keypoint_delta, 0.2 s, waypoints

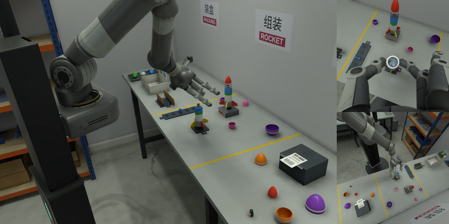R 76 546 1236, 51 78 37, 61 -2 -79, 32, tips 0 -30 176, 30 109 170, 0 25 178, -30 101 173. Camera 742, -4 46 89, 100 10 0

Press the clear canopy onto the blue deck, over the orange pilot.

R502516497511500485492501507t500504499i500502499m500493498r500500500
